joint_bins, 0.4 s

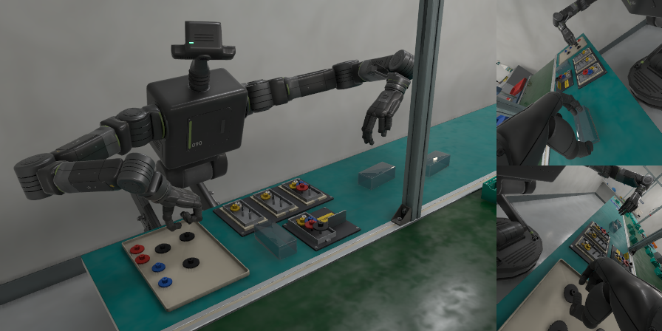R joints 102 68 -75 107 121 -78 -57, 466 -247 33, 0 0 -100, -9 100 0, 7, tips 18 31 106, 18 62 108, 7 43 74, -10 40 66, -21 39 60. L joints 127 73 -90 86 128 -91 -62, 502 380 121, 0 0 -100, -17 99 0, 59, tips 15 -10 125, 24 -84 125, 6 -84 125, -10 -40 66, -21 -39 60. Torso joints 90. Base. Camera 1400 -604 661, -78 46 -43, 54 84 -7

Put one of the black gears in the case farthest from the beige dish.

127 128 128 128 127 129 127 19 128 128 128 128 128 128 128 128 128 128 128 128 128 128 128 128 128 128 128 128 128 128 159 128 128 128 128 128 128 128 128 128 128 128 128 128 128 128 128 128 128 128
